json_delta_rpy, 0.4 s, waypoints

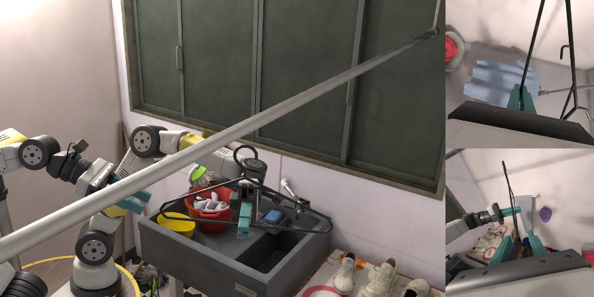R 439 -31 887, 86 28 -42, 30 -95 -1, 42. L 670 34 843, 34 -94 -3, 1 -2 100, 5. Camera 1021 -746 1421, -42 81 -40, 89 46 0

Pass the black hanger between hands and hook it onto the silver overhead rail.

{"right": {"position": {"x": 0.1, "y": 0.0, "z": 0.1}}, "left": {"position": {"x": 3.2, "y": -10.0, "z": 8.0}, "rotation": {"roll": -1.3, "pitch": -0.6, "yaw": 0.0}, "grip": 0.00}}
